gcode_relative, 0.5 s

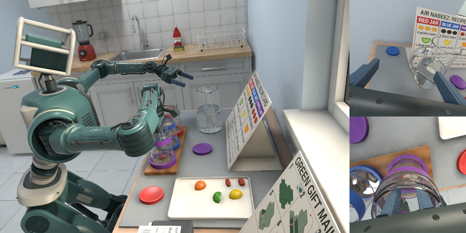R 383 -143 111, 0 -1 -100, -37 -93 1, 29. L 619 253 216, 74 -56 -36, -60 -80 0, 110. Base. Camera 265 -1125 637, 17 90 -39, 96 -24 -12

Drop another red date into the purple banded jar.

T1 G91 G1 X0.0 Y-0.2 Z28.5 A0.0 B0.0 C-5.7 S29.0
